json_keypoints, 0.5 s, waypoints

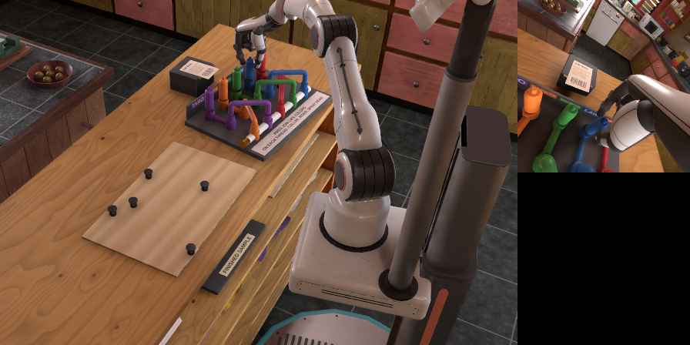R 499 -685 120, 1 -1 -100, 87 -50 1, 16, tips 14 39 177, 30 89 178, 10 64 99, -14 59 88, -31 58 79. Base. Camera 84 1125 1234, 15 -74 -65, -97 -23 5
{"arm": {"points": [497.7, -683.4, 240.4, 483.3, -675.6, 120.2, 514.5, -693.5, 120.7], "thumb": [13.8, 39.1, 176.6], "index": [29.9, 88.9, 178.4], "middle": [9.7, 63.9, 98.6], "ring": [-13.7, 58.9, 88.0], "little": [-30.6, 57.8, 79.4]}, "base": [0.0, 0.0, 0.000]}

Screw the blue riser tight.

{"arm": {"points": [497.5, -683.5, 240.1, 489.9, -679.6, 120.0, 507.4, -689.7, 120.2], "thumb": [9.5, 56.5, 175.3], "index": [34.9, 71.6, 175.9], "middle": [9.7, 63.8, 98.2], "little": [-31.1, 57.8, 79.6]}}
